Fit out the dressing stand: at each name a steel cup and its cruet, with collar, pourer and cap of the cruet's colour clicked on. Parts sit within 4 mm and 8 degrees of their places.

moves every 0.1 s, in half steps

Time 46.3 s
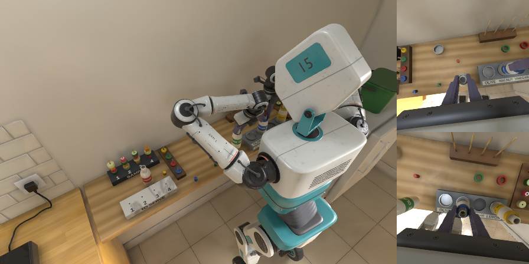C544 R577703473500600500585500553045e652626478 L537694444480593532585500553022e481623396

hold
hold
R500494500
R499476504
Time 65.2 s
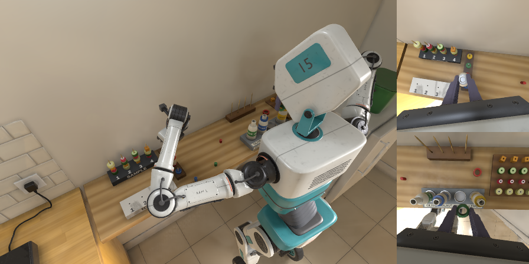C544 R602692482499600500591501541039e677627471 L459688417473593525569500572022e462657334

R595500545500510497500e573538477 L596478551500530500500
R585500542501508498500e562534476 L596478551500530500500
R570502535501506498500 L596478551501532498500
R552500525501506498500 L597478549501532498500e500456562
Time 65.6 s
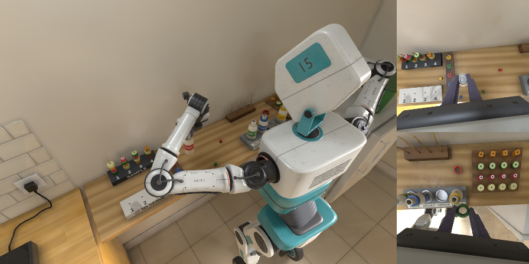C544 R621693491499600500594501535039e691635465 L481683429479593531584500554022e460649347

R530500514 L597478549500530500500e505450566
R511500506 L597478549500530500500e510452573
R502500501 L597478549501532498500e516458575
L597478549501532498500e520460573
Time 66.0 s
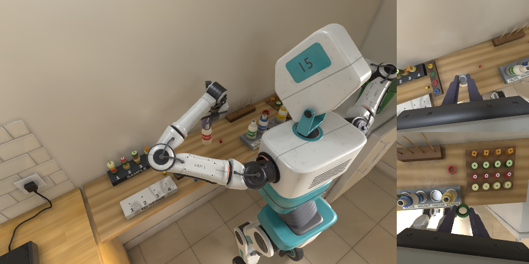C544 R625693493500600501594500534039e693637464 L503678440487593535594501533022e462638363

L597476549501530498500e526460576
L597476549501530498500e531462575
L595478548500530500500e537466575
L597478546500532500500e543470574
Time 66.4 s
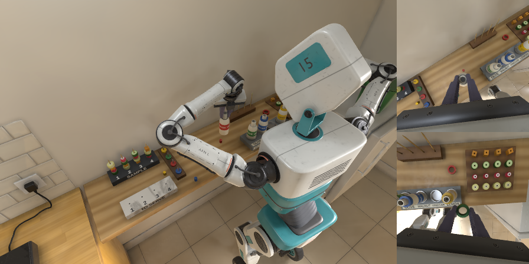C544 R625693493500600501594500534039e693637464 L524673450496593537600501510022e470629381

L598476547501532498500e547474572
L598476547501530498500e549478569
L595480548501530498500e555482569
L597482549501530498500e559486564
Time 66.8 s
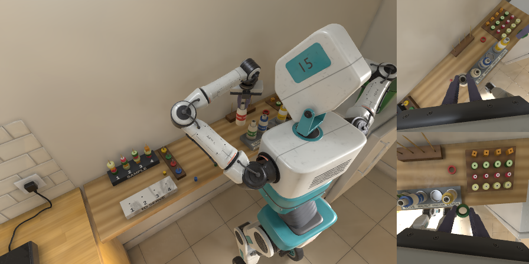C544 R625692493500600501594500534039e693637464 L546668461505593536599500486022e482624397

L598486547503530500500e563490562
L598494547503530500500e564496561
L598498547501532498500e567502558
L598500547501532498500e572504554
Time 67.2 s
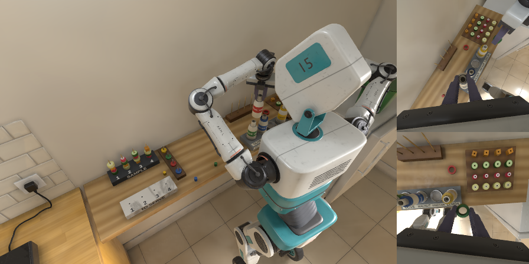C544 R625693493500600501594500534039e693637464 L569666472514593534593500462022e497622411

L592506545501530498500
L586520540503526500500
L569546533503520500500
L546576523501514498500
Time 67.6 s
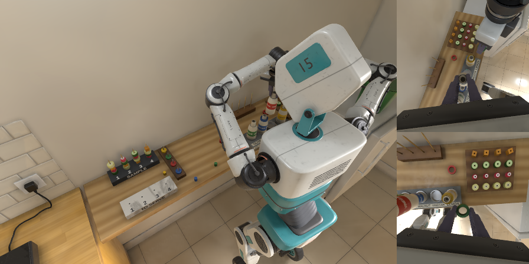C544 R625693493500600501594500534039e693637464 L588672481520593531583500445022e511626422

L527590514501510498500
L520590511500508500500
L515574507500506500500
L510552503
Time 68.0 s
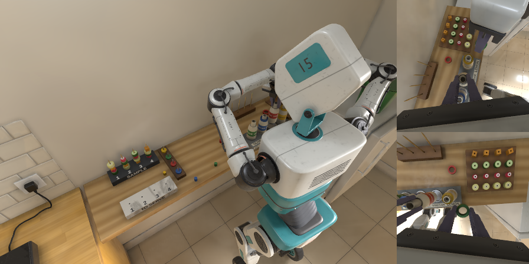C544 R625693493500600500594500534039e693637464 L593691483523593530579500439022e512636427

L504528501
L500510500
hold
hold
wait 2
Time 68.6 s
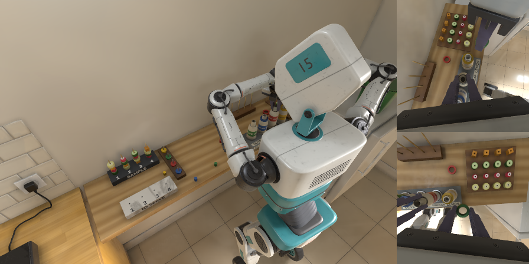C544 R625693493500600500594500534039e693637464 L594695484523593530579500439022e512637427

L500504500
L500510500
L500518500
L500522500
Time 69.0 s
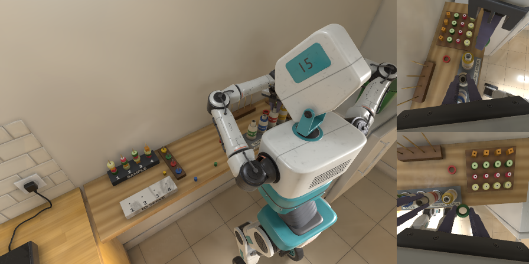C544 R625693493500600500594500534039e693637464 L594698484523593530579500439022e512638428

L498520499
L498516499
L500512500
L500510500
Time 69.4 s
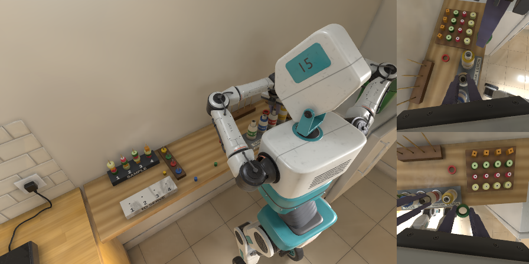C544 R625693493500600500594500534039e693637464 L594701484523593530579500439022e512640428

L500506500
L500502500
hold
hold
L500502500500500500523
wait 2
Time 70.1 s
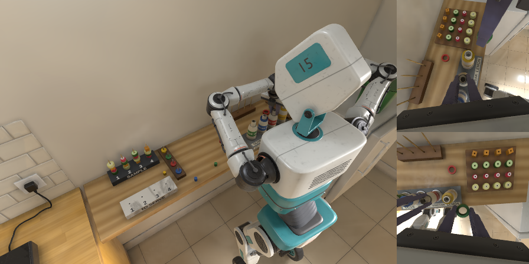C544 R624693493500600501594500534039e693637464 L594702484523593530579500439025e512641428

hold
hold
hold
L497488497
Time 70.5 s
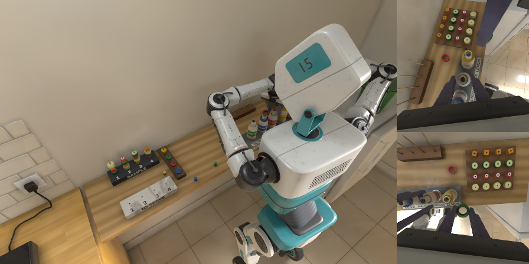C544 R625693493500600500594500534039e693637464 L594702484523593530579500439045e512641428

L493466496
R489498494 L471458491497494500500
R470498486 L438464480494484501500e458472473
R447496477 L413476470493480499500
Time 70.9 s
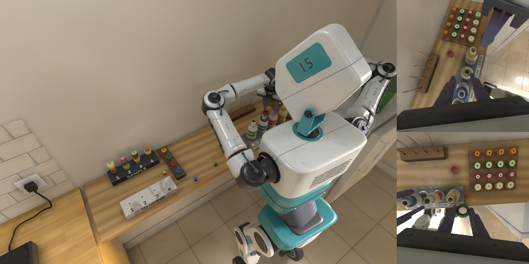C544 R620692491500600501594500534039e691635465 L584694480521593529584499446045e507636425

R427494466 L402486465492478501500
R415494458e437458520 L399494466492476501500
R411492457499500502500e428456518 L399498466490476502500
R411492457e424462517 L397502464490476502500
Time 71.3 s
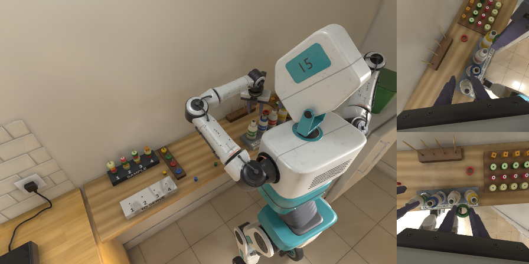C544 R601691482501600500594499534039e677626470 L561692473515595527592496462045e491635415

R409494459e420466515 L397506464490476500500
R408492458e419468511 L400512464490476500500
R409492456e414472507 L400516464490476502500
R411492457e413474501 L402518465490476502500
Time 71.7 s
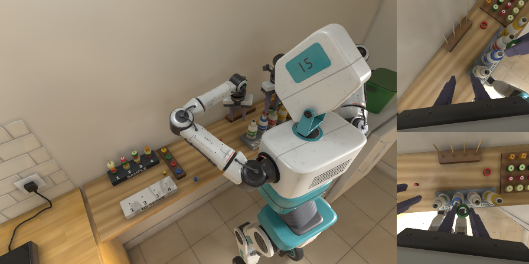C544 R581689472501600500594499533039e658619472 L539695464510597523598494480045e477637402

R411494457e413478495 L399518466492476501500
R417500460 L400518464492476501500
R430508465 L400518464490476502500
R449516476 L402518465490476502500e470514439
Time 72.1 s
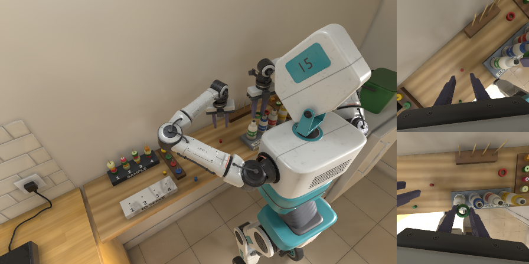C544 R564690464500600500594499534039e639616471 L516699456506598518600494499045e467642387

R473524488 L402518465492476501500e473514436
R490522497 L402516465492476501500e477518442
L402518465490476502500e482518449
R500502500 L402518465490476502500e485516449
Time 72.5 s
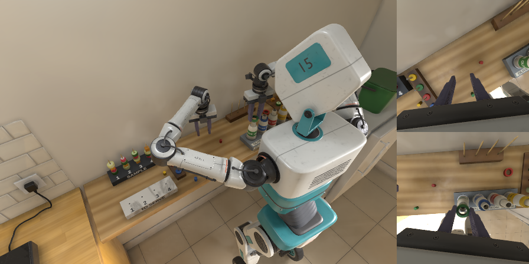C544 R561693463500600500594500534039e635617472 L494703449503599512598494518045e462646374

L400518464493476502500
L400518464493476502500
L400518464490476502500
L402518465490476502500
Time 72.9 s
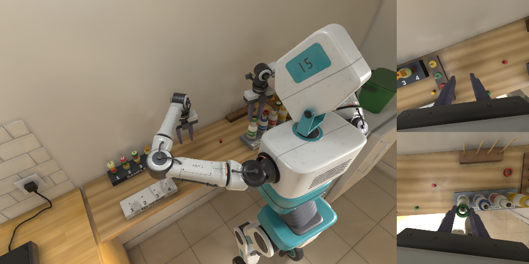C544 R561693463500600500594500534039e635617472 L471707441501600506593497536045e459650364

L402518465492476501500
L407518465492478501500e498506480
L419520469493480502500e500500484
L440522479496486502500e499506492
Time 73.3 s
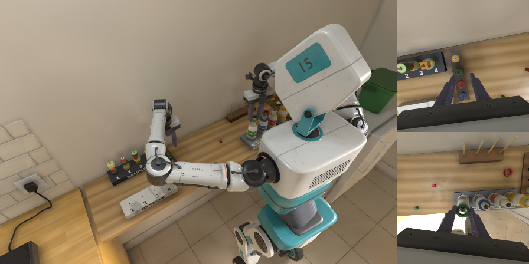C544 R561693463500600500594500533039e635617472 L452712433501600501586499551045e459652359

L468526489497492503500
L487524497
hold
L500502500500500500500
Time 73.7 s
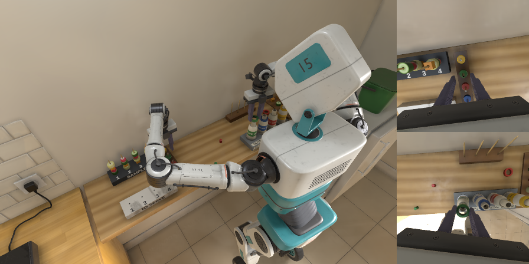C544 R561693463500600500594500534039e635617472 L449716432500600500585500553045e459653358

hold
hold
R500504500 L502528501
R501510498 L502556501
R500518500 L500558500
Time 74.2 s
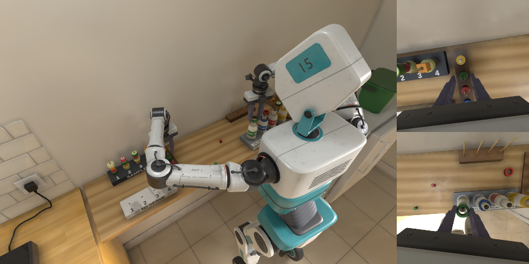C544 R561695462500600500594500533039e635617472 L449723433500600500585500553045e458655358

R500524500 L502544501
R500532500 L502524501
R500536500e493506505
R500528500
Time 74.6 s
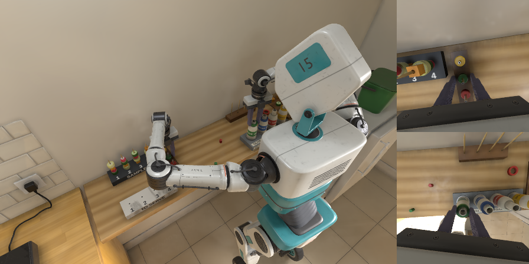C544 R561702463500600500594500534039e634619473 L450728433500600500585500553045e458657358

R500518500
hold
L500500500
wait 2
R500502500500500500517 L500500500500500500460
L500500500500500500460
L500500500500500500460
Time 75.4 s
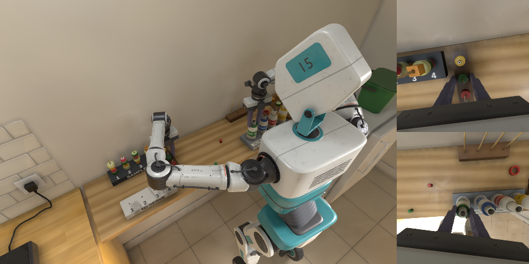C544 R561703463500600500594500534039e634620474 L450728433500600500585500553045e458657358

hold
hold
L500500500500500500471
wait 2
R502488501 L500486500
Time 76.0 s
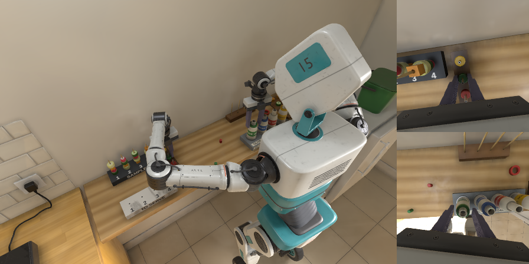C544 R561703463500600500594500534056e634620474 L450728433500600500585500553028e458657358

R503468505 L502462501
R513456521 L522448505
R527458546500496500500 L555450515
R539474566 L582456523
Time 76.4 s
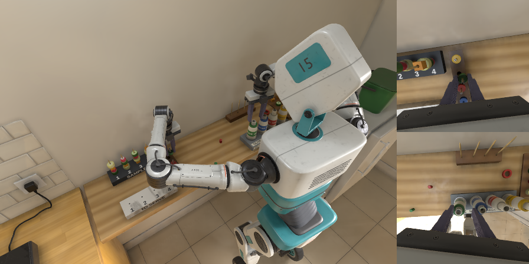C544 R564695468500600500594500535056e639619474 L455718434500600500585500553028e458654359

R546502577500496500500e545516511 L596462528e504476532
R544528578501494498500e541524513 L602468527e504474539
R544542575501494498500e537532518 L602468527e507476545
R544550573500494500500e534536518 L602468527e510474550
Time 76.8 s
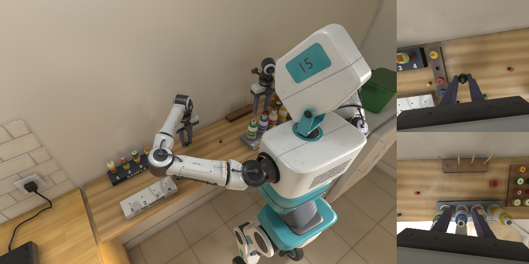C544 R574700485500600500592500538056e649624477 L477710440499600500585501553028e460649367

R543554574500496500500e531536515 L604468529e514472556
R543554574501496498500e527536514 L604468529e520472561
R544552573501496498500e525534513 L602466527e524470562
R542552571502494501500e522534511 L602466527e530470564
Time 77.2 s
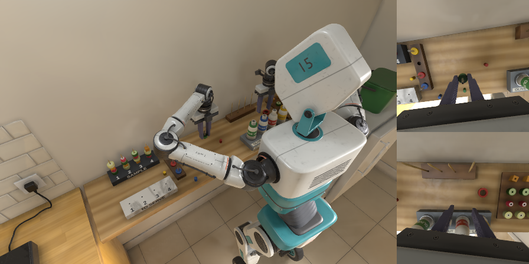C544 R584712501500600499591500542056e655633481 L500703446499600500585501553028e464642381

R541552573502494501500 L601468529e536470566
R539550569501496498500 L601468529e543468567
R534544559 L601468529e549468566
R527538543502498501500 L602468527e556468564
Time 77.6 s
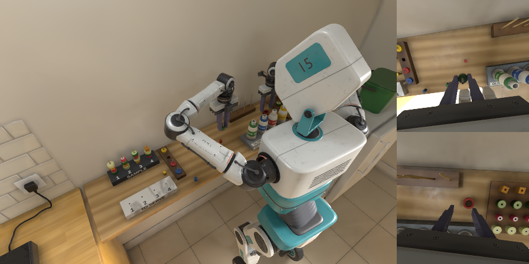C544 R593723516500600499589500545056e658640483 L523696453499600500585501553028e474635397

R515532523502498501500 L602466527e561470561
R505522509 L602466527e567472558
L601468529e572472554
L596476528
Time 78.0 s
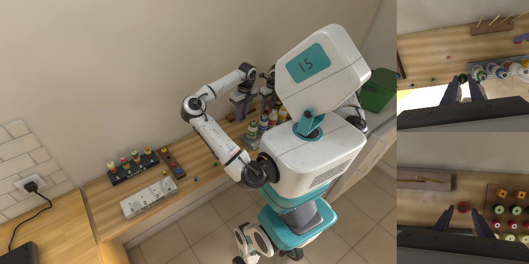C544 R595728519500600500589500545056e658642483 L546688459499600499585501553028e490628410

R500500500 L587490523
L566506518
L536520509
L515522504
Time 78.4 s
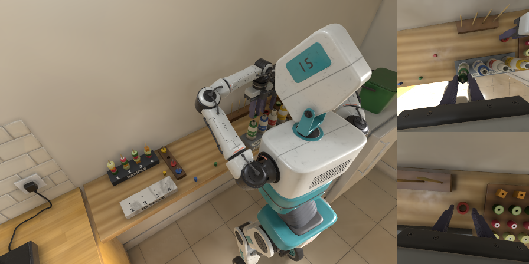C544 R595728520500600500589500545056e658642483 L561689463499600500585501553028e501627418

hold
L500502500
hold
hold
hold
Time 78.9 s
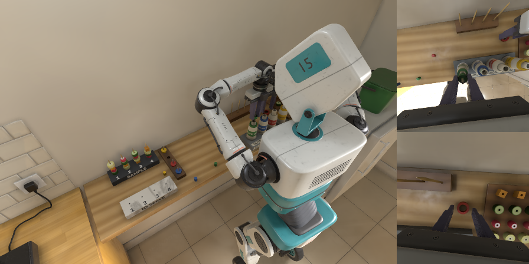C544 R595728519500600500589500545056e658642483 L561690463500600500585500553028e501628418

R502512501 L498506499
R502526501 L500512497
R499528502 L500518500
R499522502 L500522500
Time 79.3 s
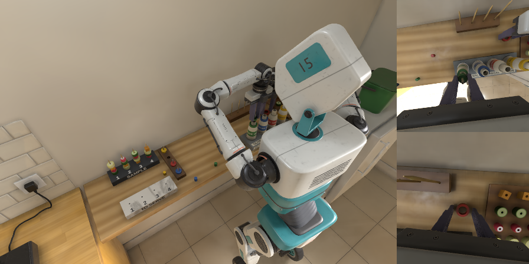C544 R595732520500600500589500545056e658644484 L561693463500600500585500553028e501629418

R500510500 L500522497
L500520500
L499520502
L498520499497500500500
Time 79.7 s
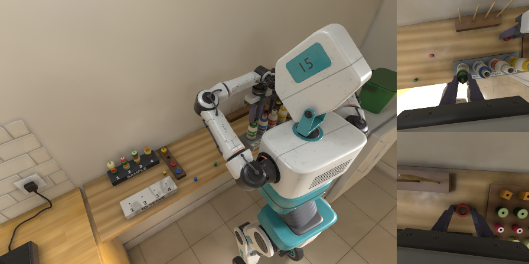C544 R595733520500600500589500545056e658645484 L561696463500600500585500553028e500631419

L498528499
L497534500
hold
L498530499
L498516499e500502500
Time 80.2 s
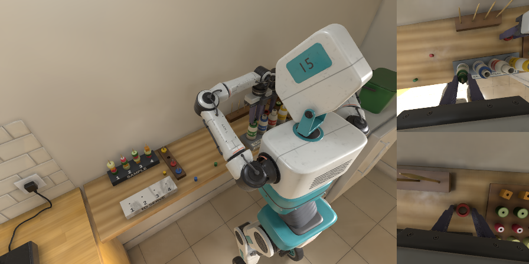C544 R595733519500600500589500545056e658645484 L561697463500600500585500553028e500631419

L498502499500500500500e501492496
L500492500
L500484500
L501484498
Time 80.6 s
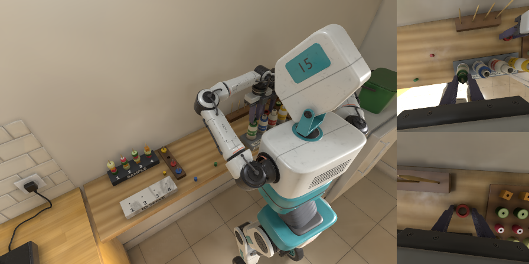C544 R595733520500600500589500545056e658645484 L561695463500600500585500553028e500630418

hold
hold
R500502500
hold
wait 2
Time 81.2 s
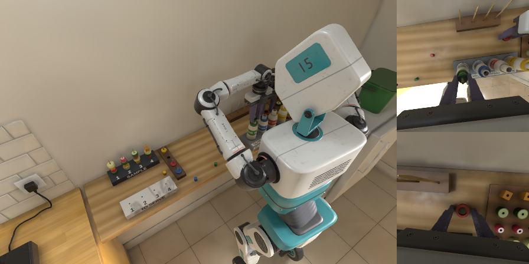C544 R595733520500600500589500545056e658645484 L561694462500600500585500553028e500629418

L500504503
L499510504
L500512503
L500512500
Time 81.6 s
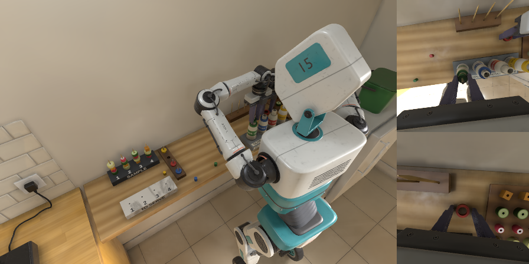C544 R595733520500600500589500545056e658645484 L561696463500600500585500553028e501630419

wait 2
R500500500500500500460 L500504500500500500517
R500500500500500500460
R500500500500500500460
hold
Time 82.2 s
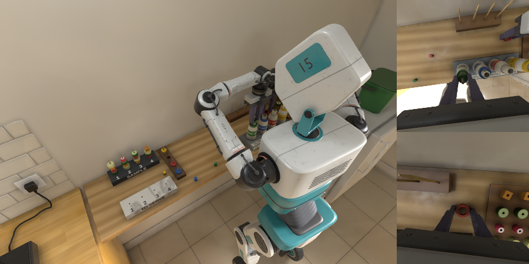C544 R595733520500600500589500545040e658645484 L561697463500600500584500554036e500630419

R500500500500500500460
R500500500500500500490
R500488497500500500490 L497486500
R501468493500500500490 L494464498
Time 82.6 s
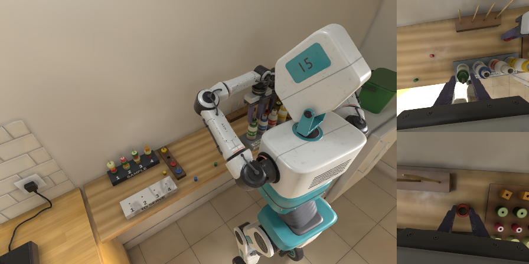C544 R595731519500600500589500545039e658645484 L561695463500600500585500553045e500630419

R498446477 L481446492502502501500
R497430456 L460442482503502503500
R497420441 L435462475505502504500
R497418438e519454480 L416494467507504504500e431498443
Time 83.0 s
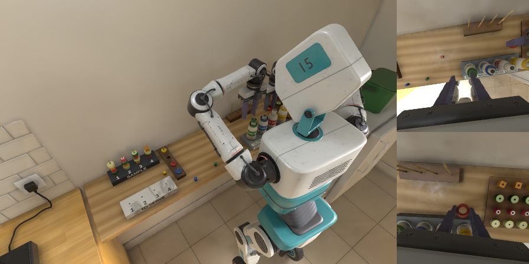C544 R594715509499600501589500546039e663638481 L550685459498600503585500552045e494626412

R497418438 L404518462509506505500e421508432
R497418435 L400526461509504505500
R497418435 L401526463509504505500
R495420437 L404528462508504506500
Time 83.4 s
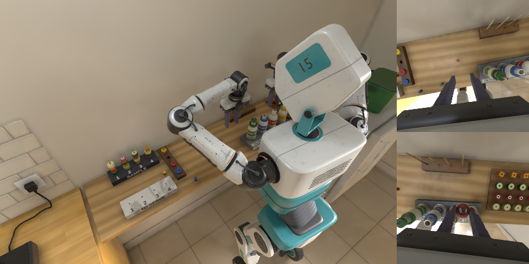C544 R594697495500600501589500545039e666629476 L528691450495599512587498549045e476630396

R496438439 L403528461508504506500
R497466443e503474484 L401528463508504506500e447534410
R497494453 L401528463508504506500e457536407
R497516472 L403526461508504506500e462542401
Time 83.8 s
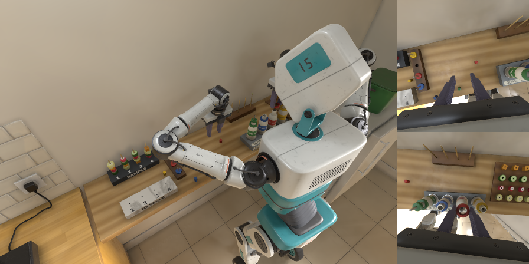C544 R593691483500600500589500545039e667623473 L506697441492598519589499545045e464639375

R500522487 L404526462508504506500e470546398
L403528464508504506500e480550398
R500502500 L401528463508504506500e490552399
L403526461509504505500e500552399
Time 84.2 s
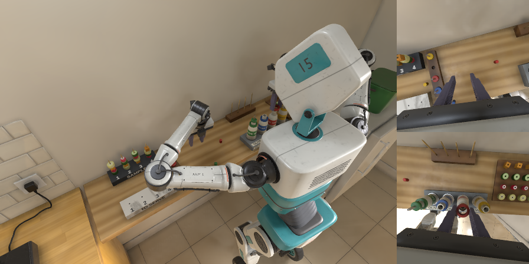C544 R593693483500600500589500545039e668624473 L484703433489596526591499542045e459650352

L403526461509504505500e511544405
L401526463508504506500
L407526465508504506500
L417526468508504506500
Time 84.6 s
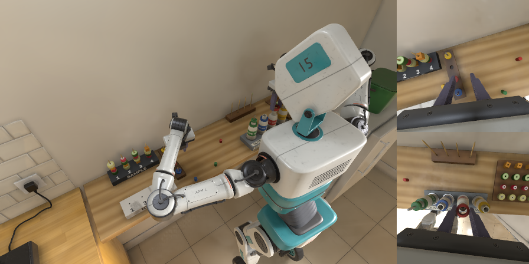C544 R593693483500600500589500545039e668624473 L463709425487594532592499539045e463660332

L439526476506502505500
L466528488
L485522496
L496510499
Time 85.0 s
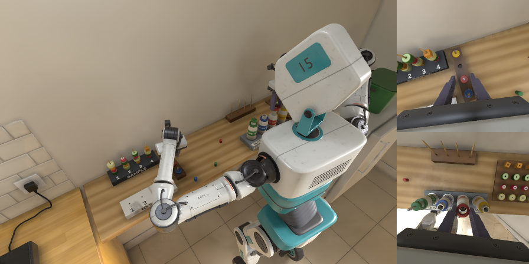C544 R593693483500600500589500545039e668624473 L456714422486593534592500538045e465664325

L500502500
L500500500500502500500
hold
hold
hold
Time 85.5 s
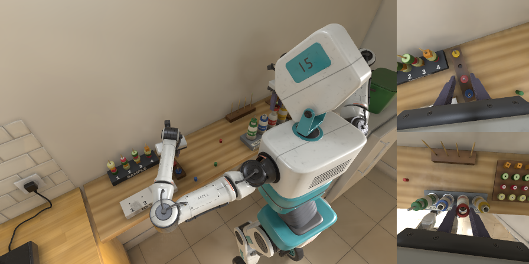C544 R593693483500600500589500545039e668624473 L456714422486593534593500537045e466664325

R500506500 L502528501
R497510500 L503556503
R497518500 L502558501
R500524500 L500546500
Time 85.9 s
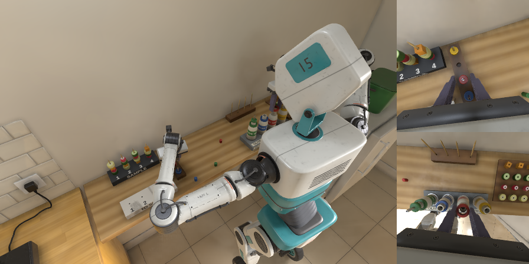C544 R593696483500600500589500545039e667625474 L456724422486593534593500537045e466664324

R500532500 L500524500
R500536500
R502528501 L500500500
R500516500
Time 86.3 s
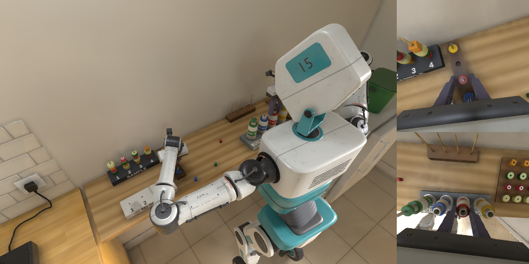C544 R593702483500600500589500545039e667627475 L456727422486593534593500538045e466664324

R500508500
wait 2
R500502500500500500512 L500500500500500500460
L500500500500500500460
L500500500500500500460
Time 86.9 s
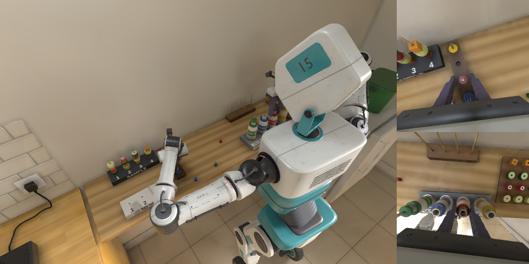C544 R593703483500600500589500545046e667628475 L456727422486593534593500538045e466664324

hold
L500500500500500500465
hold
R502486501 L500488500
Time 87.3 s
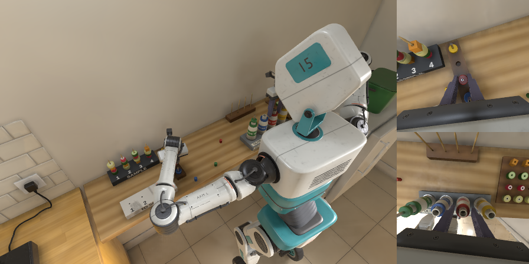C544 R593704483500600500589500545051e667628475 L456727422486593534593500538028e466664324

R506464502500498500500 L502464501
R523454513503492503500 L519450508500504500500
R547458531505484504500e551502480 L549448522500510500500
R568470546506476505500e570516475 L576454537500514500500
